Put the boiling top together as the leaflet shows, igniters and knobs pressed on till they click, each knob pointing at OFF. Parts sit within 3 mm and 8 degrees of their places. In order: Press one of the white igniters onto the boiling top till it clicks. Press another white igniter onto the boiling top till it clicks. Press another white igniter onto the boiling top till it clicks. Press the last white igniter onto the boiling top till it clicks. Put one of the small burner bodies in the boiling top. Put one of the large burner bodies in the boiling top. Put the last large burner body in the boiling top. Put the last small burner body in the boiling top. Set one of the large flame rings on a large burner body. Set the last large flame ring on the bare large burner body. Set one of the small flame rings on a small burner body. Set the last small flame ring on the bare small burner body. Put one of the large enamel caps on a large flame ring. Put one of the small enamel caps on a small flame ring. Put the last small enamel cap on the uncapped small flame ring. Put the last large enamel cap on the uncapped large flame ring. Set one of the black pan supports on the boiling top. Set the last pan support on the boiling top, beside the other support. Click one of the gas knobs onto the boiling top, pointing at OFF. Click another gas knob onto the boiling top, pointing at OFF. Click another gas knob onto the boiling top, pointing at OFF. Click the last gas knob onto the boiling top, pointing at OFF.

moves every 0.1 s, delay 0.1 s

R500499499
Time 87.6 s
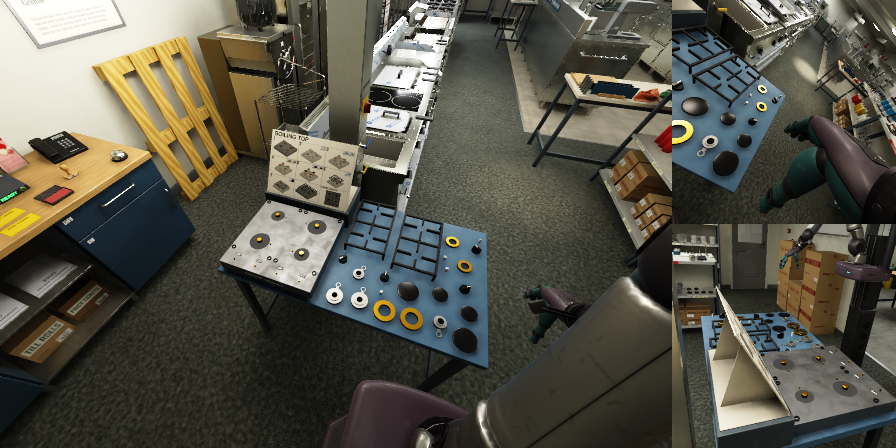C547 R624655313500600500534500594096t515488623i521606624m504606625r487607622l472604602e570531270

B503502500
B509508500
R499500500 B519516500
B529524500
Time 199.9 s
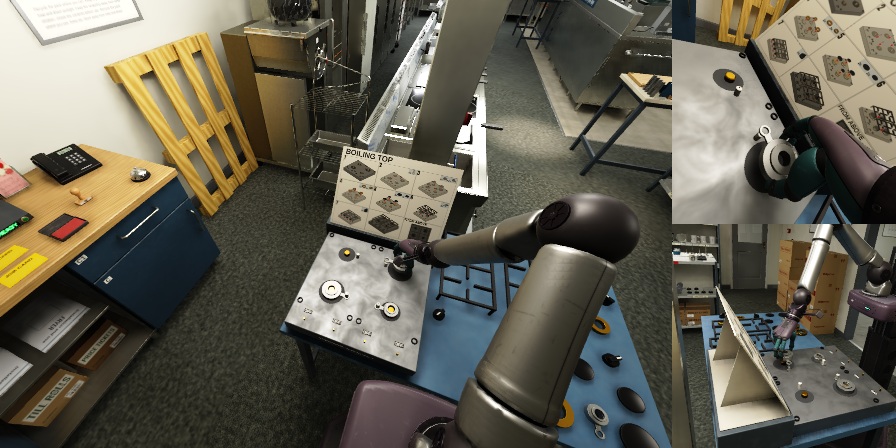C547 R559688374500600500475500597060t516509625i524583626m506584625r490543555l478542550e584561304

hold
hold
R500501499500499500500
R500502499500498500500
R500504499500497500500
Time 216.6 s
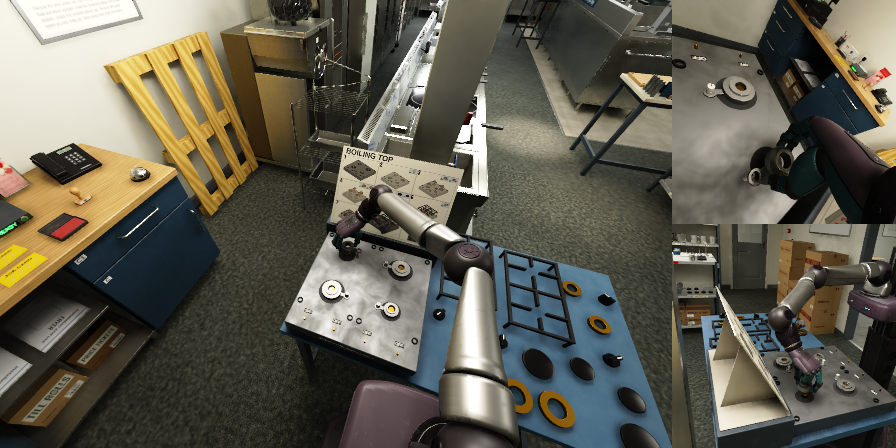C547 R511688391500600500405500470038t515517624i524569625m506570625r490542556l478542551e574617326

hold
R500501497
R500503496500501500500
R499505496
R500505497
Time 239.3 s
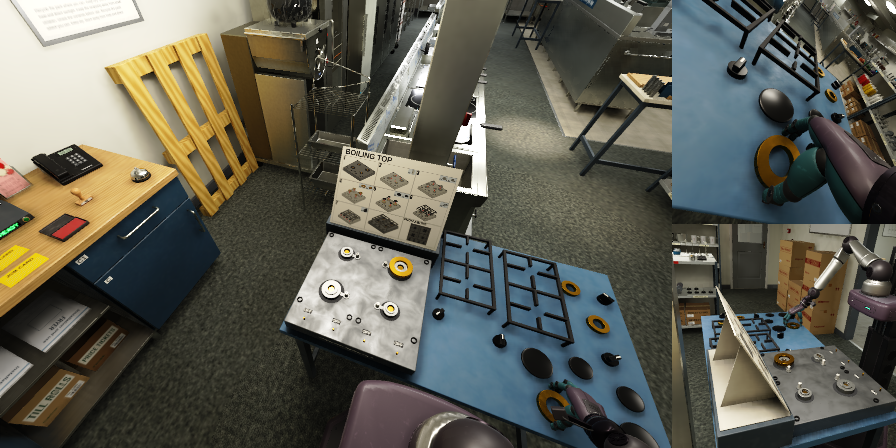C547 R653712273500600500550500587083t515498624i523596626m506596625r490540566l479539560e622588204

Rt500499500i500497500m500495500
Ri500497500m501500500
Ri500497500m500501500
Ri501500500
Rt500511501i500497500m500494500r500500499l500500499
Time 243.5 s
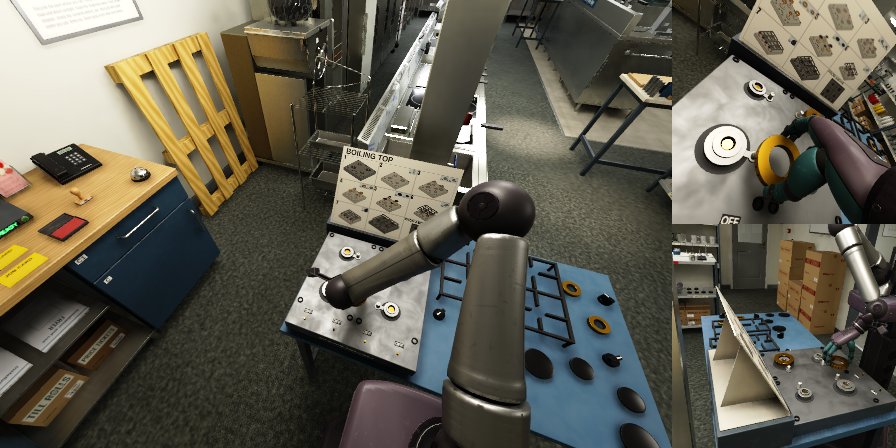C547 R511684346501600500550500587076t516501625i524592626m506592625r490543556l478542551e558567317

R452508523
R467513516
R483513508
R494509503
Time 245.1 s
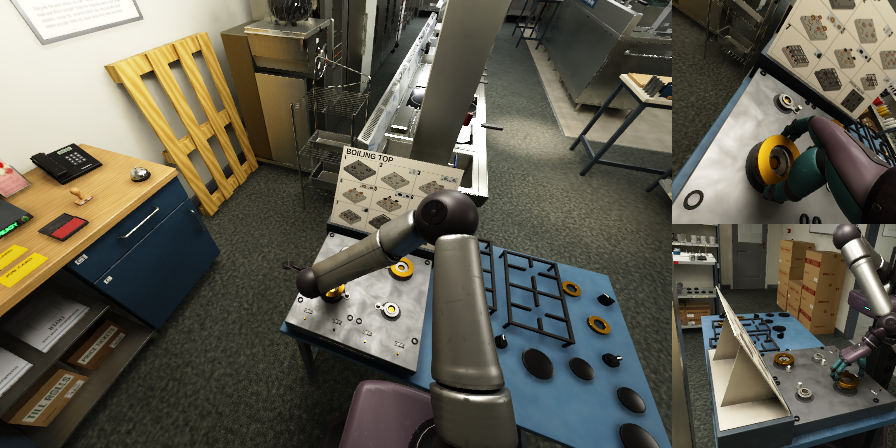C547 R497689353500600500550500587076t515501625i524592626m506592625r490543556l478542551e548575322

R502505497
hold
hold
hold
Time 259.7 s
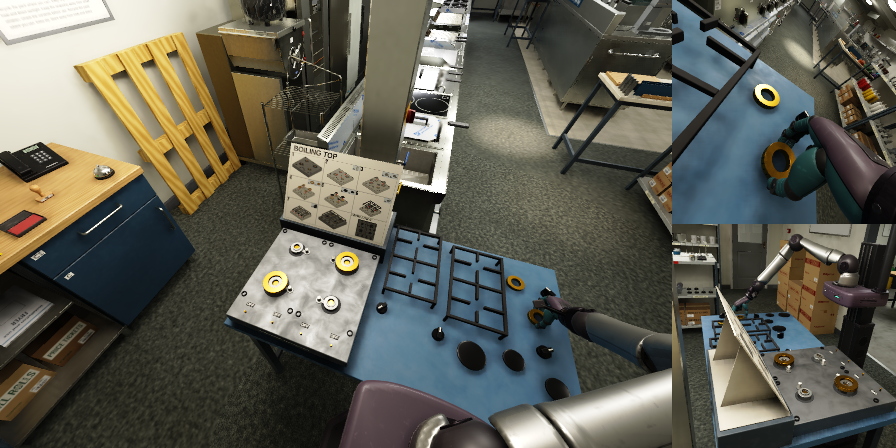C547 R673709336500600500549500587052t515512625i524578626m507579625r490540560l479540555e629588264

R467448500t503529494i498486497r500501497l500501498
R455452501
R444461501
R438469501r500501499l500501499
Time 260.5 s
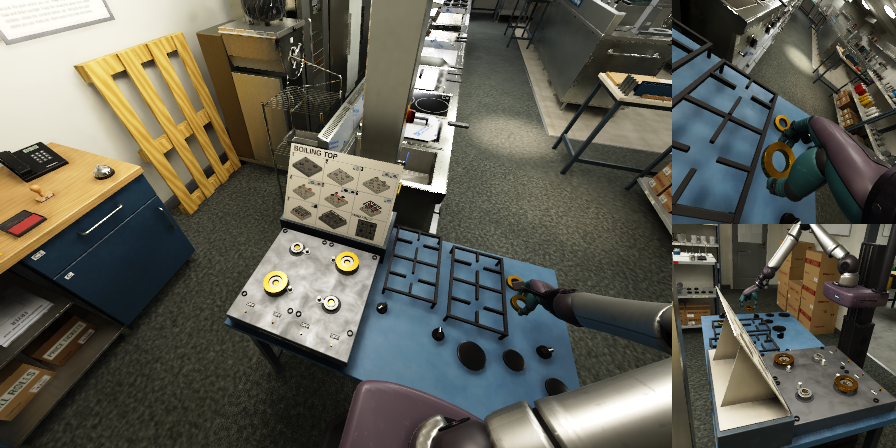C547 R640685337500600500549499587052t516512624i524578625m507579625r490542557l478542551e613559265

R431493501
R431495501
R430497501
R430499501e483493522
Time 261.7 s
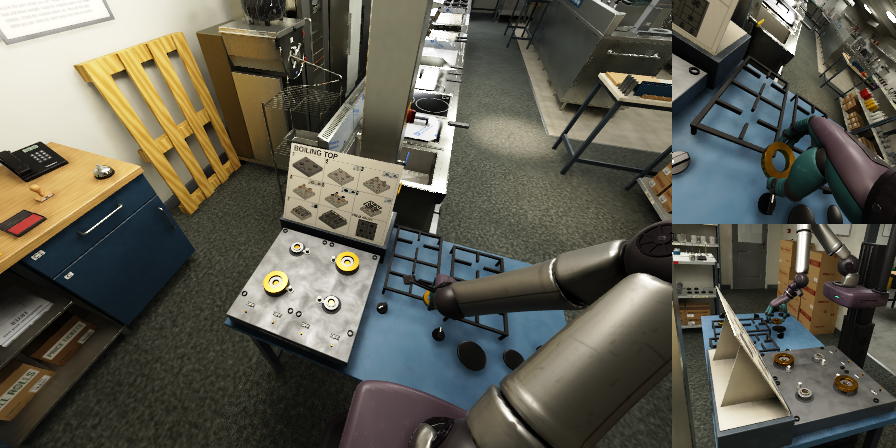C547 R571682339500600500549500587052t516512624i524578625m507579625r490542556l478542551e593554291

R431499501e466510538
R431499501e463512537
R431500501e461514536
R431500501e459516534
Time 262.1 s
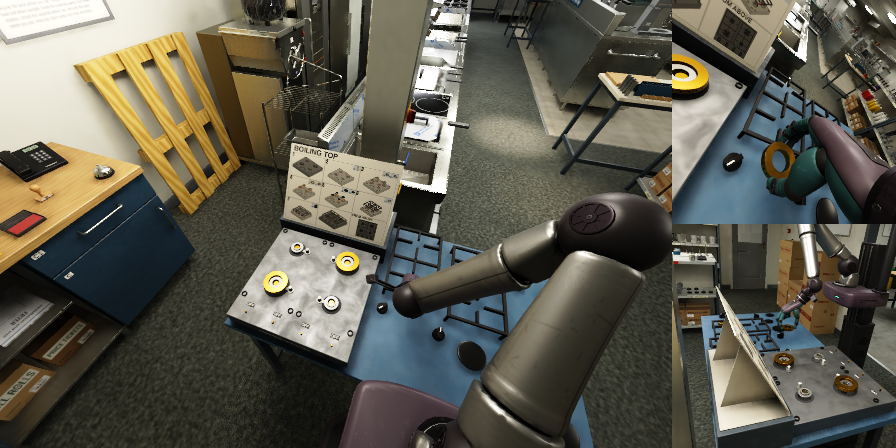C547 R547683339500600500549500587052t516512624i524578625m507579625r490542556l478542551e581558303

R432501501e457517532
R431501501e455518530
R432501500e453520527
R432502500e452521524
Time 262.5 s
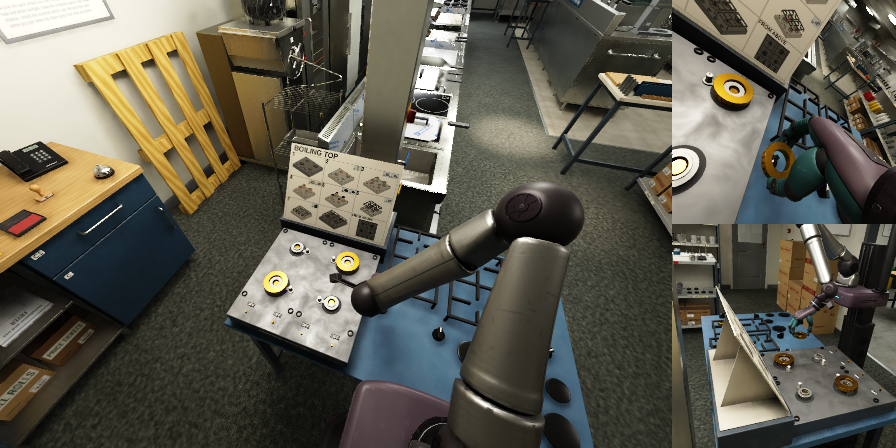C547 R524683340500600500549500587052t516512624i524578625m507579625r490542556l478542551e566564313

R434504500e452523521
R438506501e454524518
R454511500
R472514500
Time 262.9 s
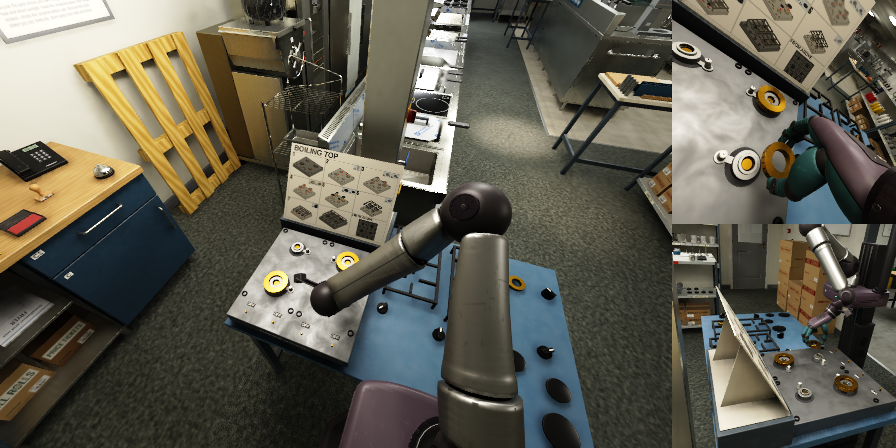C547 R502685340500600500549500587052t516512624i524578625m507579625r490542556l478542551e551571320

R488512499
R496506499
hold
hold
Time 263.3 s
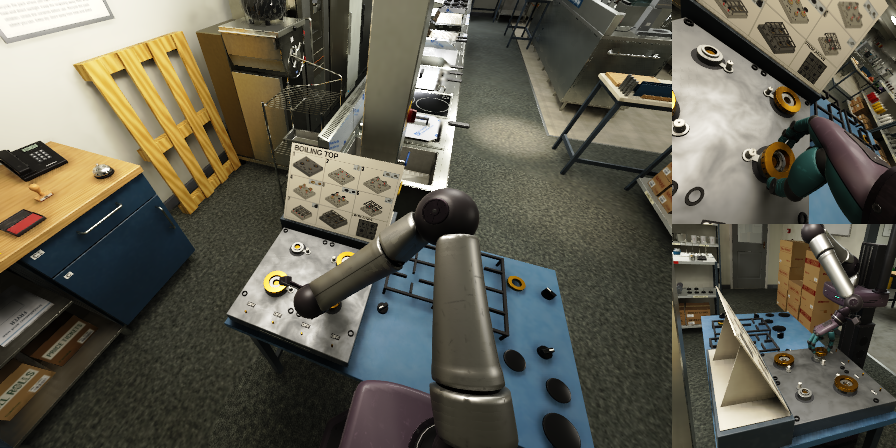C547 R497689340500600500549500587052t516512624i524578625m507579625r490542556l478542551e547574322

hold
R501499499
hold
R503499499
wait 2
R501499498
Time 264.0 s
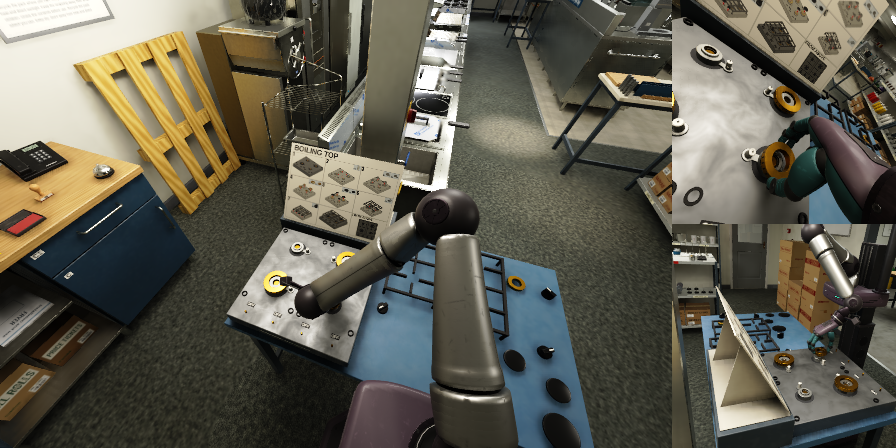C547 R498689340500600500549500587052t516512624i524578625m507579625r490542556l478542551e548574321

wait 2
R501503500
R502506501
R502506501
hold
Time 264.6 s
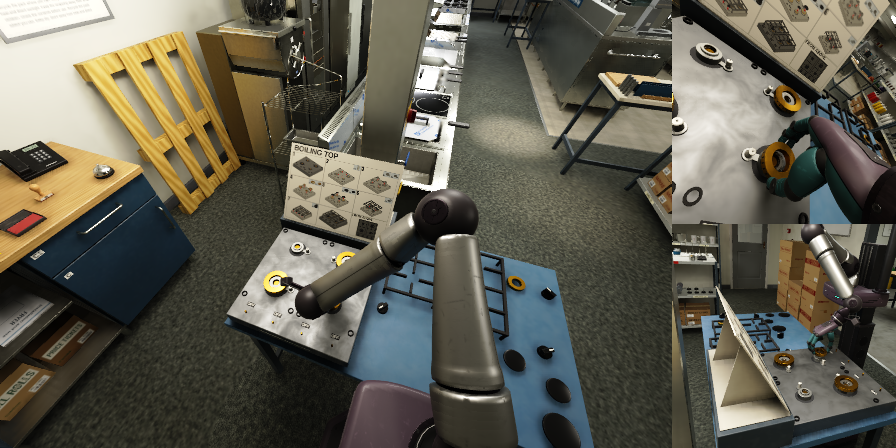C547 R498690341500600500549500587052t516512624i524578625m507579625r490542556l478542551e547575322

hold
R500499499
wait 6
R500500499
R500502499
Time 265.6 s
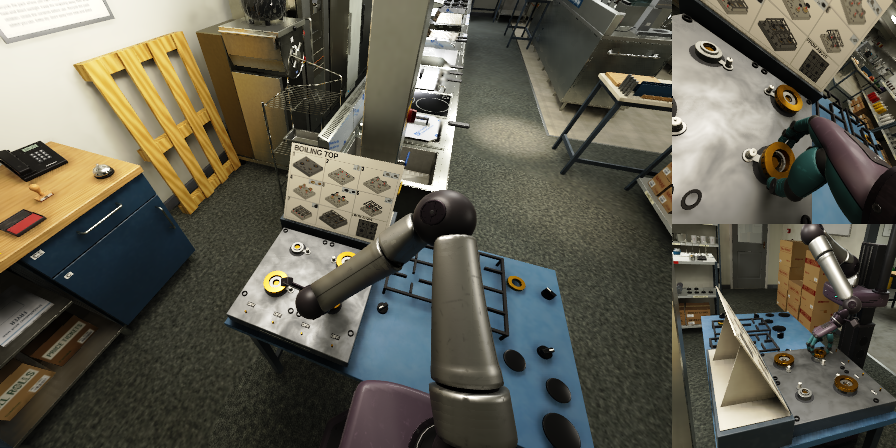C547 R498691341500600500549500587052t516512624i524578625m507579625r490542556l478542551e547576322

R500504499
R501506499
R501506499
hold
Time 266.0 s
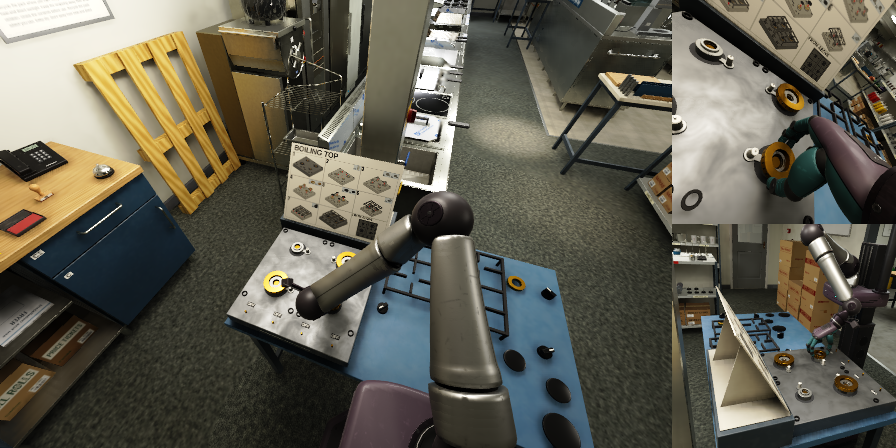C547 R498693341500600500549500587052t516512624i524578625m507579625r490542556l478542551e547577323

hold
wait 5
Rt502515498i499493499m499492498
Rt500501500i500500501m500499500
Rt500498500i500502500m500502500
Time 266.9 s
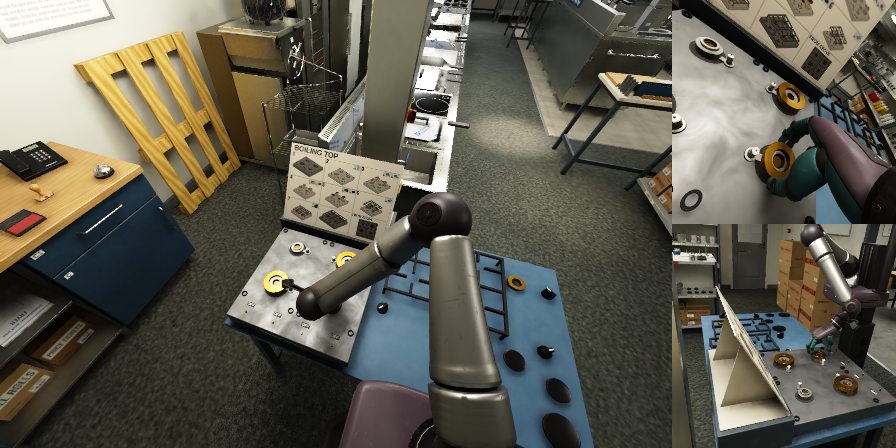C547 R498693341500600500549500587053t516511624i524579625m506579625r490542556l478542551e547577323

R501498499t500496500i500504500m501504500
R505493499t500492500i500510500m500510500r500499502l500499501
R512486500t499492500i500510500m500510500r501497503l501497503
R530484503t499496500m500506500r500498506l500499504
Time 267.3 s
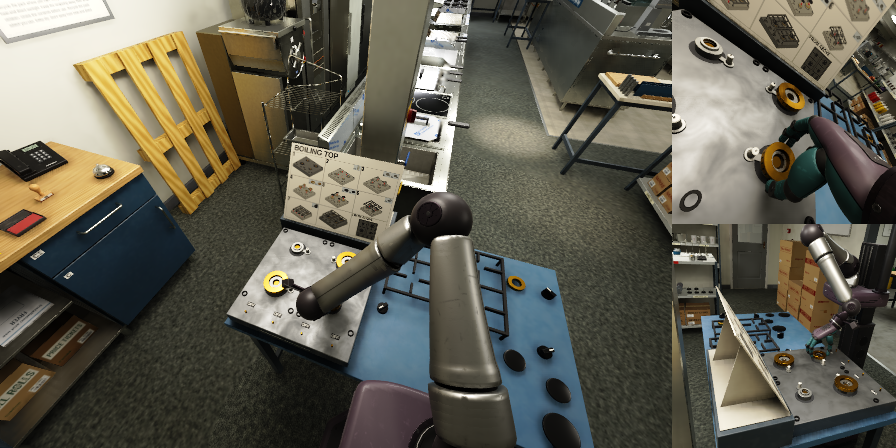C547 R499692341500600500549500587067t516505624i524586626m507587625r490542557l478541551e548576322

R547487506i500502500m500502500r500499504l501499503
R561491509t500501500r500500503l500501504e547480485
R567494509t500501500r500500502l501499504e550481482
R569496509r500500502l501499504e550483479
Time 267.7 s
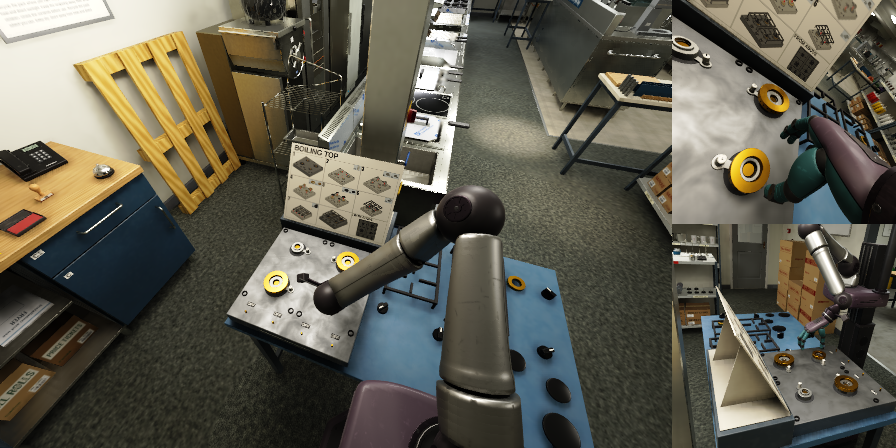C547 R514688344500600500549500587073t515502624i524590626m507591625r490540562l478540556e562569318

R570497509r500500502e547483476
R570497510r500500502e545485474
R570498509r500500502
R570498510
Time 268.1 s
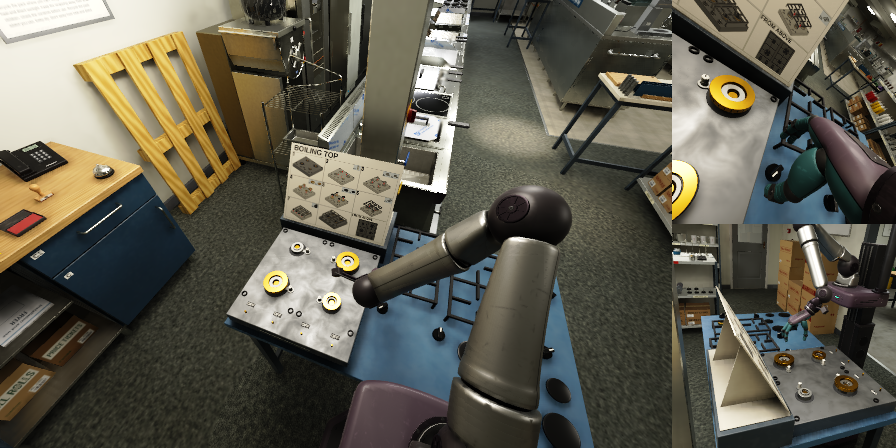C547 R540687348500600500549500587073t515503624i524590626m507591625r490540565l479539559e577563309

R570499509
R570498510
R570499509e533494472
R570499510e531496473
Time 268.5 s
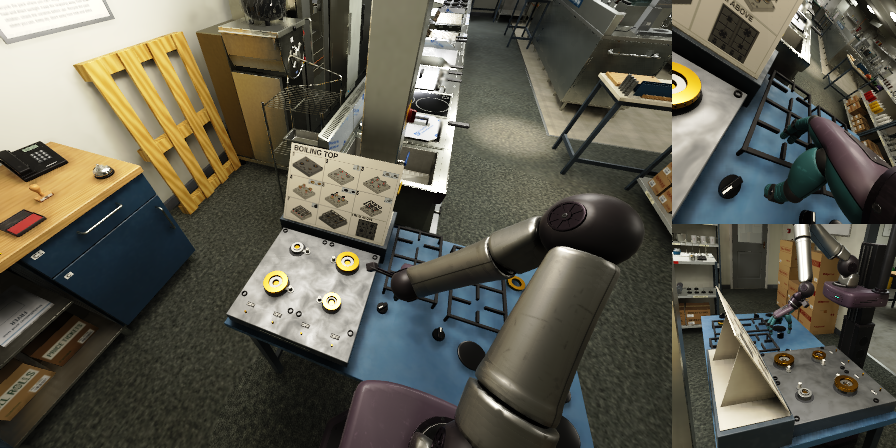C547 R560687351500600500549500587073t515503624i524590626m507591625r490540566l479539559e589559300

R570499510e529498475
R570499510
R569499509
R569499509
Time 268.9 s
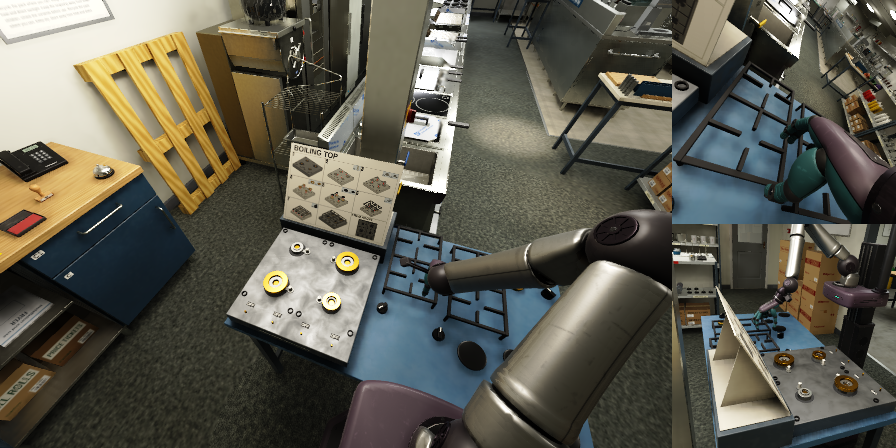C547 R584687355500600500549500587073t515503624i524590626m507591625r490540566l479539559e597559292

R569499509
R570499510e516506488
R569499510
R570500510
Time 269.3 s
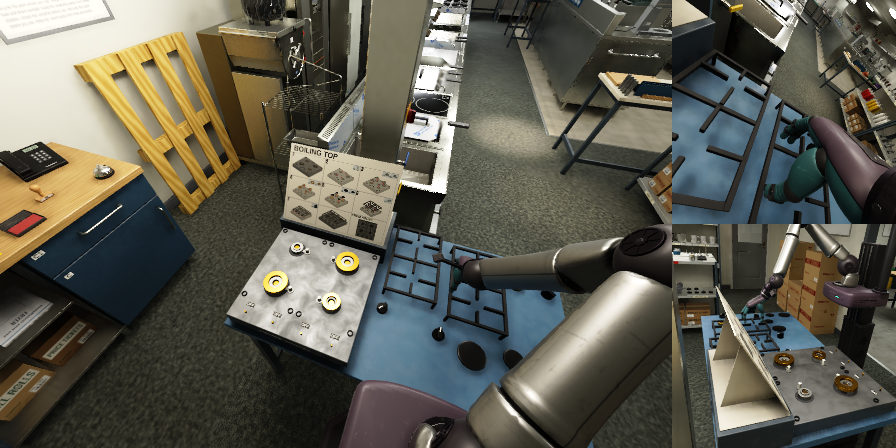C547 R607687359500600500549500587073t515503624i524590626m507591625r490540566l479539559e602560288

R569501510
R569502510
R568504510
R568505510
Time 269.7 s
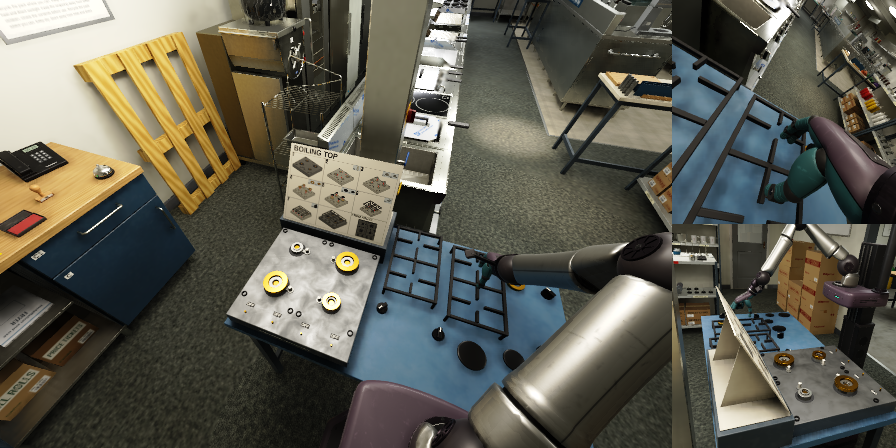C547 R630688363500600500549501587073t515503624i524590626m507591625r490540566l479539559e604564290

R568508510
R567512510
R566517510
R559526508
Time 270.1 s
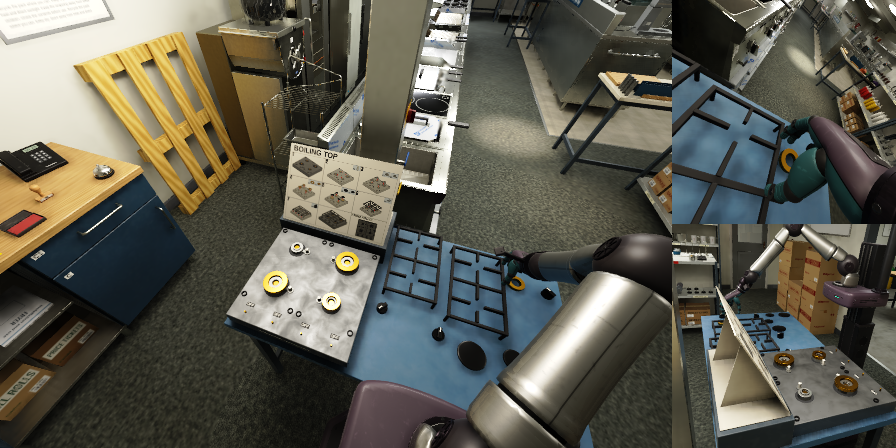C547 R653691367499600500549501587073t515503624i524590626m507591625r490540566l479539559e606575297

R550533507e513556515
R532535504
R517531502
R505520501501501499500
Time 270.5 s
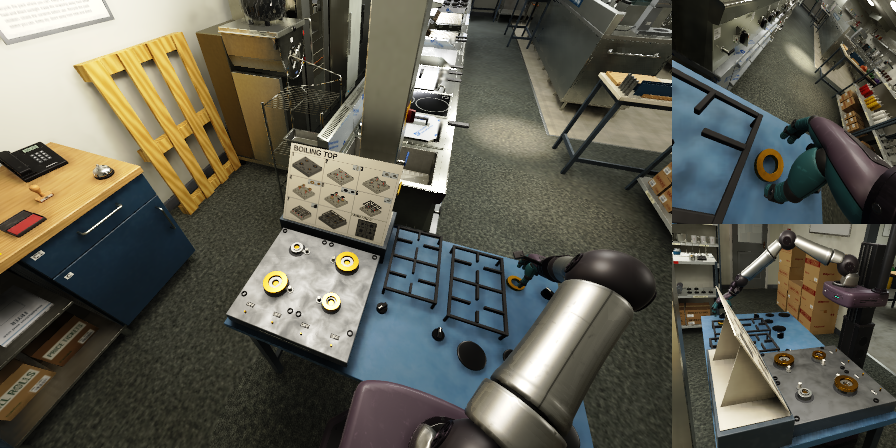C547 R669702369499600499549501587073t515503624i524590626m507591625r490540566l479539559e610592301

hold
hold
hold
hold
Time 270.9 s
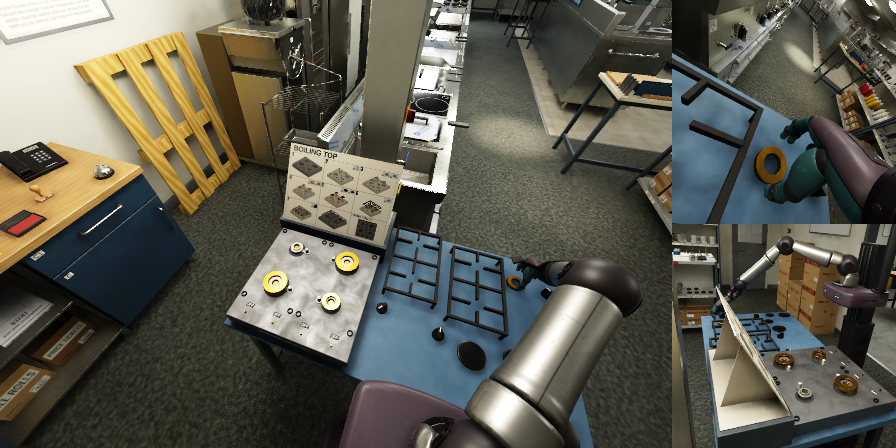C547 R670706370500600500550500587073t515503624i524590626m507591625r490540566l479539559e611594300

hold
hold
R497499499
hold
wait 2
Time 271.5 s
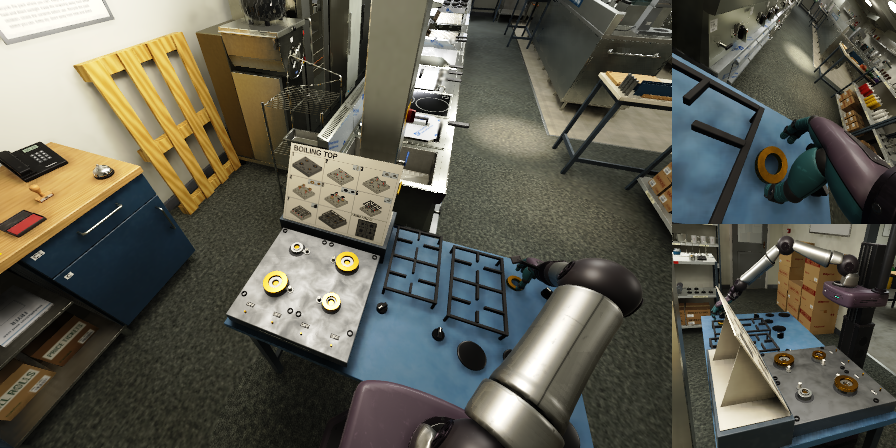C547 R670706370500600500550500587073t515503624i524590626m507591625r490540566l479539559e611594300

hold
R499505499
R499511498
R499517498
R499517498
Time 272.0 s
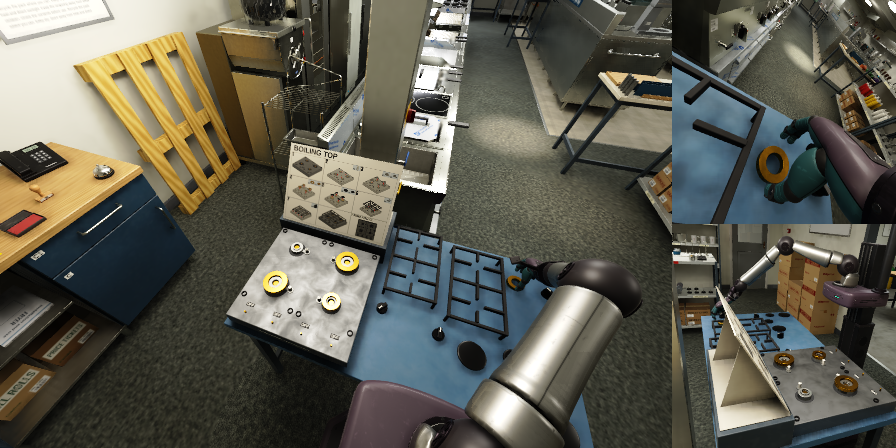C547 R669708369500600500550500587073t515503624i524590626m507591625r490540566l479539559e612596300

R499512498
hold
hold
hold
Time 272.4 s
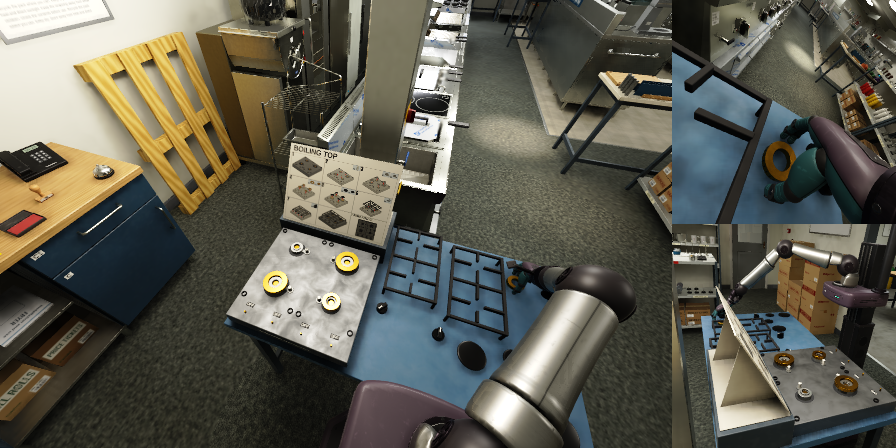C547 R669712369500600500550500587073t515503624i524590626m507591625r490540566l479539559e612599300

Rt500505500i500496500m500495500
hold
Rt500505500m500495500
Rt500505500i500496500m500495500
Rt500505500i500496500m500495500
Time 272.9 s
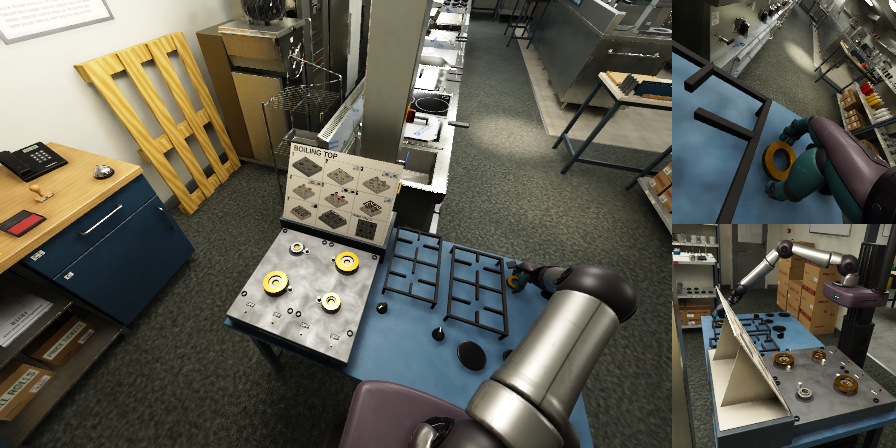C547 R669712369500600500550500587063t515508624i524587626m507585625r490540566l479539559e612599300

Rt500504500i500496500m500495500
Rt500504500i500496500m499500500
Rt500499500i500495500
Ri500495500
Rt500505500i499498500m500497500
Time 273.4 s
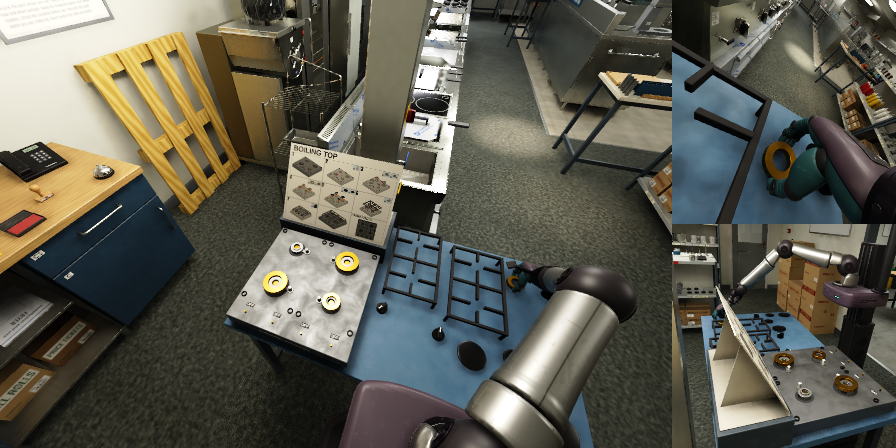C547 R669712369500600500550500587057t515510624i524580626m506583626r490540566l479539559e612599300

Rt501518498i499494499m500492498r500501498l500501498
Rt502528495i499490498m500487497r500500497l501500497
R500497499t502528495i499487498m500487497r500500497l501500497
R499489499t502529494i499485498m500485497r500500497l501500497
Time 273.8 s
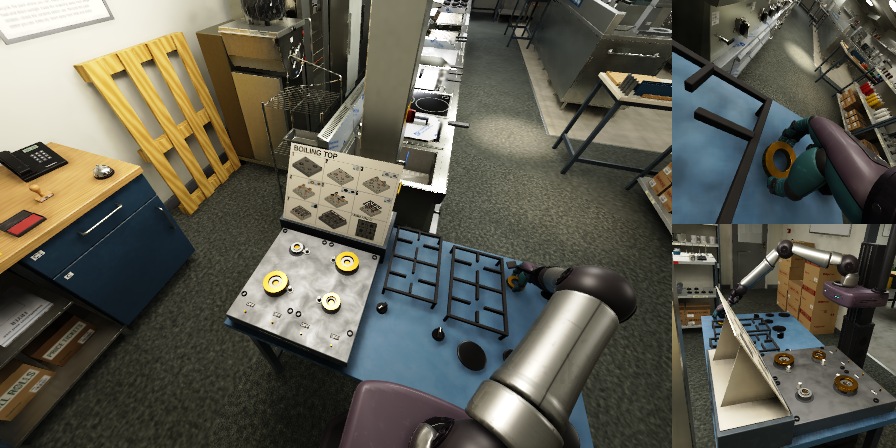C547 R669712369500600500550500587052t515513624i524580625m506581625r490540563l479539557e612599300

R499477499r500500497
R495460500r500500497l500500498
R491447500500499500500r500500497l500500498
R483438502500497500500
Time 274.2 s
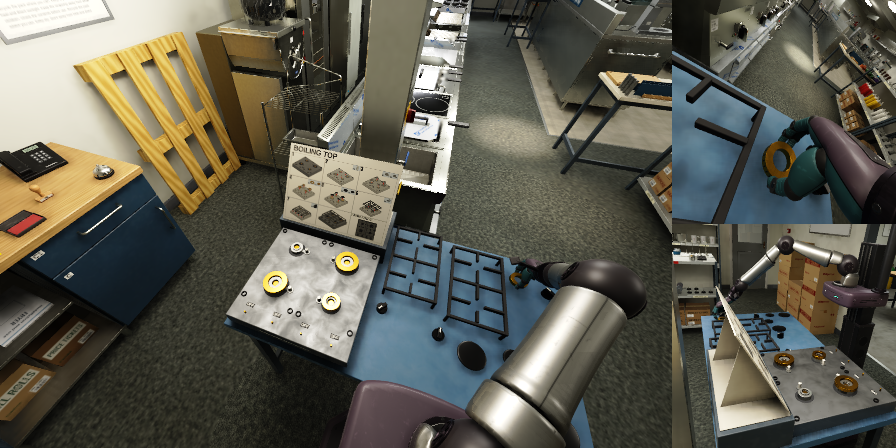C547 R668702369500600500549500587052t516513624i524579625m506581625r490540559l479539554e610589299

R475436502500496500500r500501498l500501498
R464440504500494500500
R456446505499493500500
R448454506499491500500r499501499l500501499
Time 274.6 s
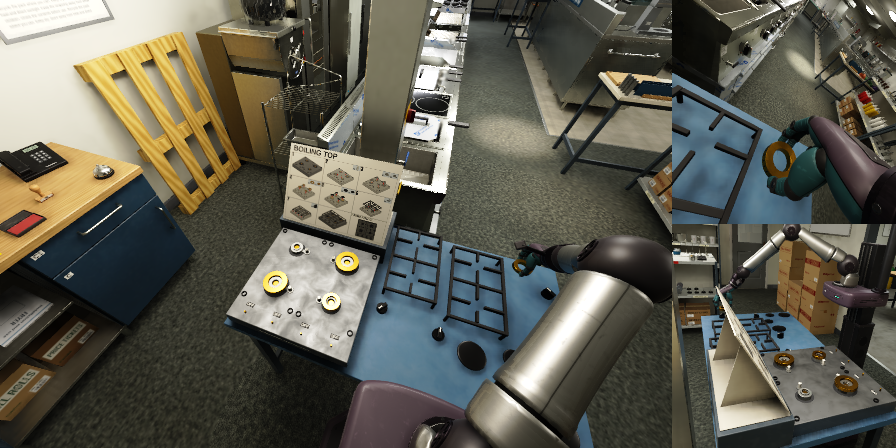C547 R658682371501600501544499590052t516513624i524579625m506581625r490541558l479540552e602571297

R442461508499490501500e468460497
R437469508500490501500e470465496
R434475509500490501500t501529494r500501499l500501499e471470496
R432482508500490500500e473475496
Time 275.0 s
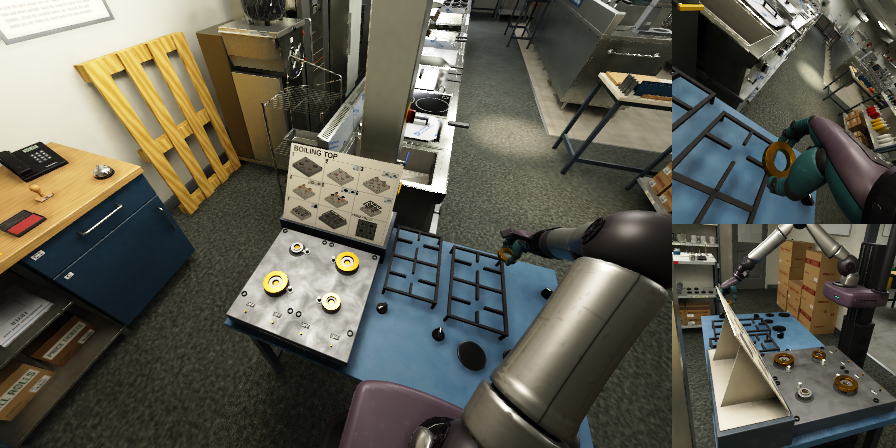C547 R638670373500600500534500594052t515513624i524579625m506581625r490541557l478541551e593558295

R432486508500489500500e475479497
R430491508500489500500
R431493509500489500500
R430496508500489500500
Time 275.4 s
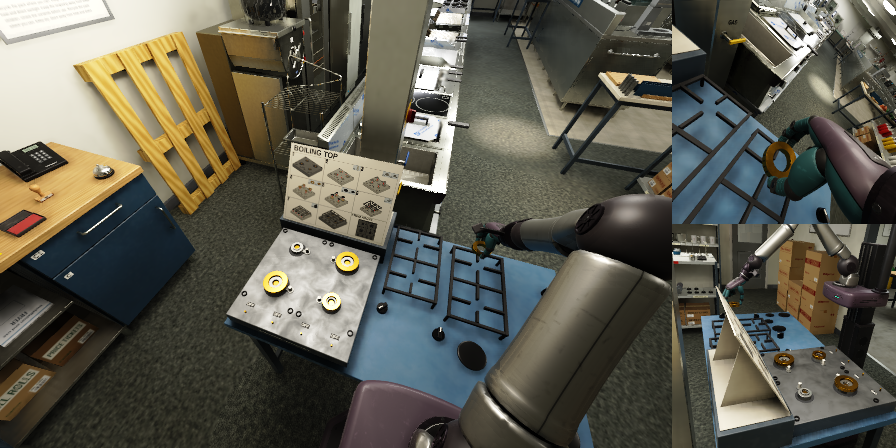C547 R615667376500600500522500598052t515513624i524579625m506581625r490542556l478542551e585551294

R431498508500489500500
R430499508500490501500
R430499509500490501500
R430499509500490501500
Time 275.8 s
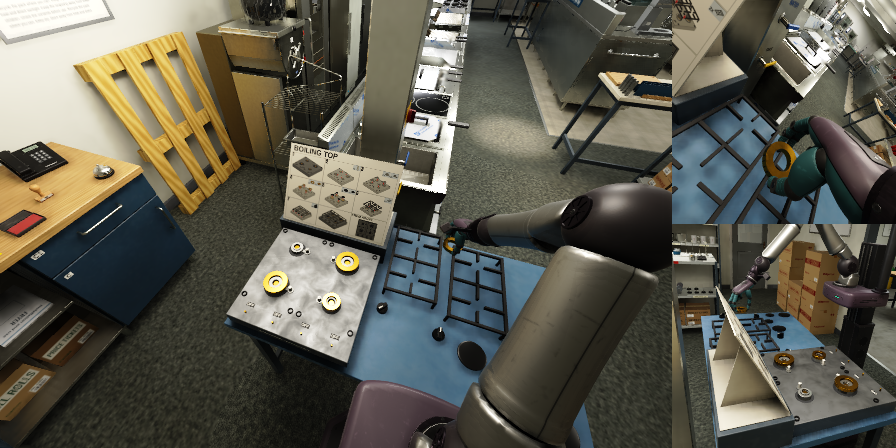C547 R592666379500600500510500600052t515513624i524579625m506581625r490542556l478542551e578548295

R430499508500489500500
R431499508500489500500
R431499508500489500500
R431499508500490500500
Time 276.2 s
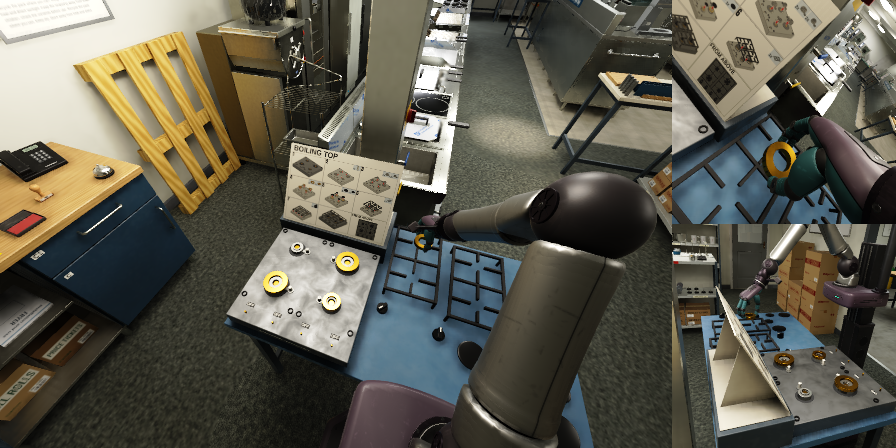C547 R568666383500600500497500600052t515513624i524579625m506581625r490542556l478542551e568547298

R431499508500490500500
R431499508500490500500
R431499509500489500500
R431499509500489500500
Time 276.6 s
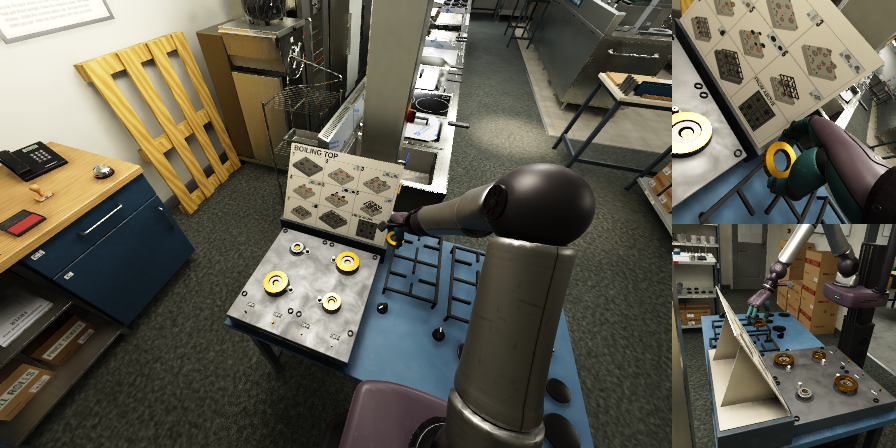C547 R545666386500600500485500599052t515513624i524579625m506581625r490542556l478542551e555547301

R431499508500489500500
R431499508500490500500e452508506
R431499508501490501500e451510505
R431500508501490501500e452512504
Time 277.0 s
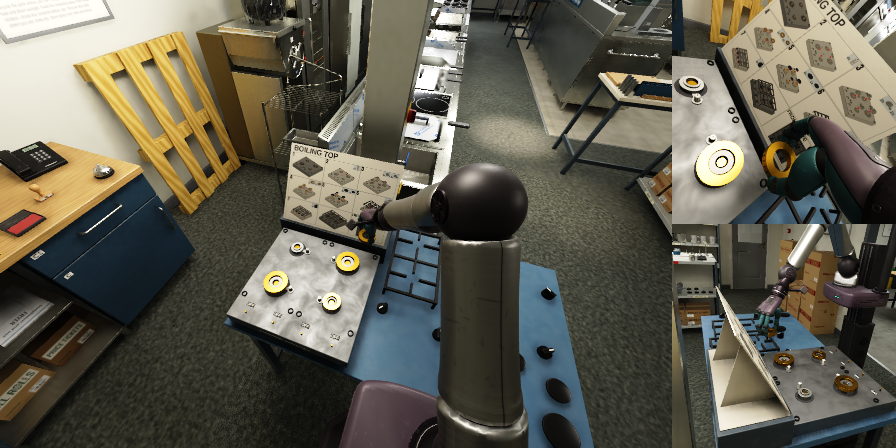C547 R518667389500600500472500596052t515513624i524579625m506581625r490542556l478542551e539550303

R432501508501490500500e454515504
R432503508500489500500e456518504
R432505508500489500500e457521504
R432508508500490500500e457525505
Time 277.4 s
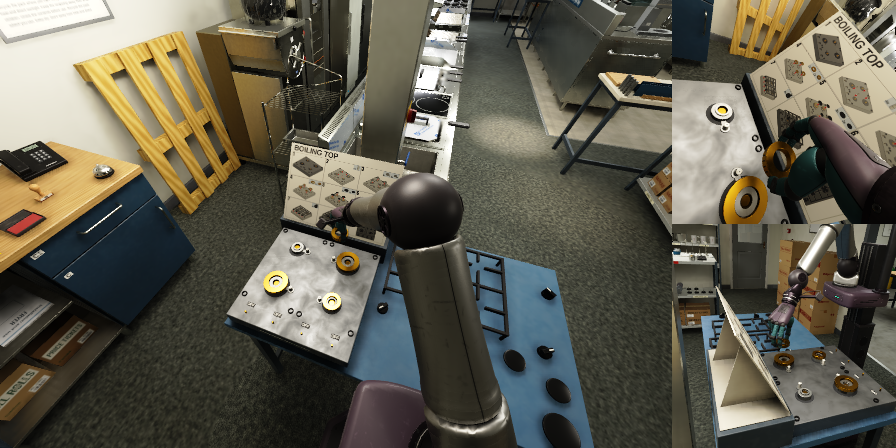C547 R498668392500600500461500592052t515513624i524579625m506581625r490542556l478542551e524555304

R432511508501491500500e458528505
R434516508501492500500
R437522507501493500500t503529494r500501500
R445532506500495500500
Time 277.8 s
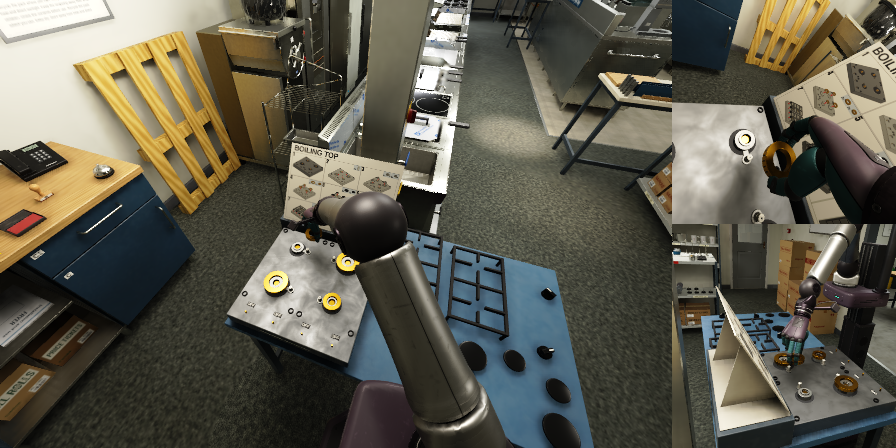C547 R475673395501600500452500588052t515513624i524579625m506581625r490542556l478542551e510565306

R455539504500497501500
R472540502
R486533500501499501500
R497520499
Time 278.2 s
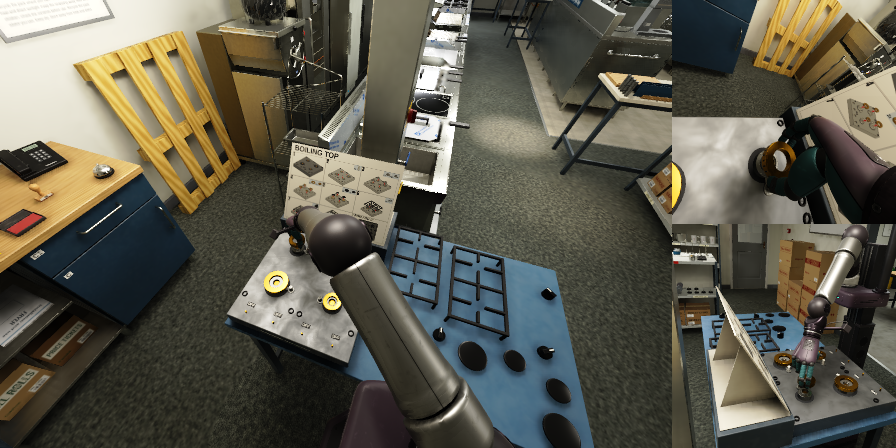C547 R463686396500600500450501586052t516513624i524579625m506581625r490543556l478542551e503578309

R500509499
hold
hold
hold
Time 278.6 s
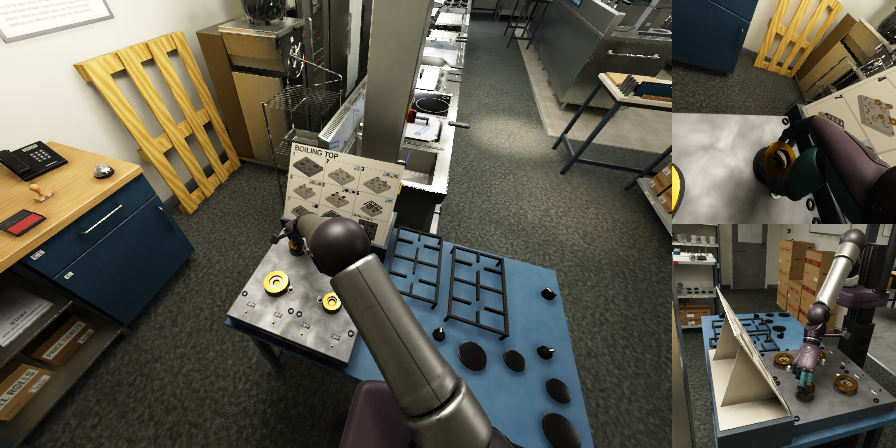C547 R463689396500600500449500586052t516513624i524579625m506581625r490543556l478542551e504580310

hold
hold
hold
R503498498
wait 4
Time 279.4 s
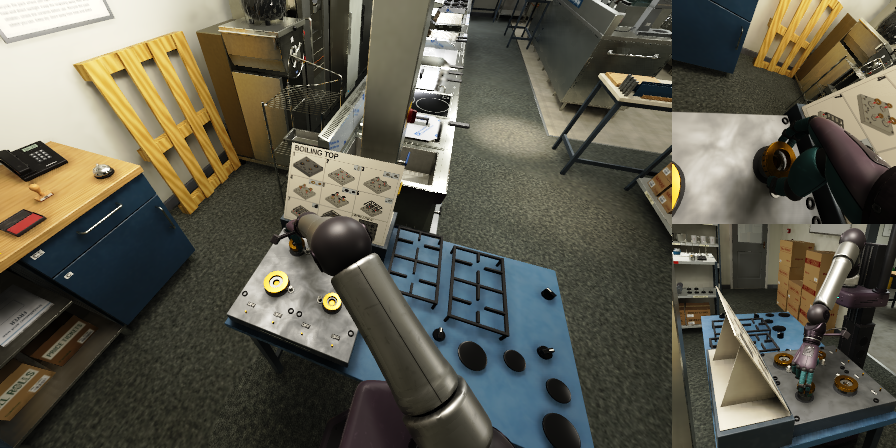C547 R463689396500600500449500586052t516513624i524579625m506581625r490543556l478542551e504580310

R502502499
R502505500
hold
Rt501529494
hold
